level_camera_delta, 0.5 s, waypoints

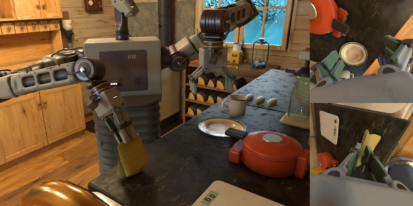R -96 364 721, 46 82 -34, -65 57 50, 12. L 187 277 879, 0 100 0, -99 0 -12, 112. Camera 1383, -1 34 94, 100 3 0

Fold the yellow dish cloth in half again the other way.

R532487476523500531499 L501500500500500500500
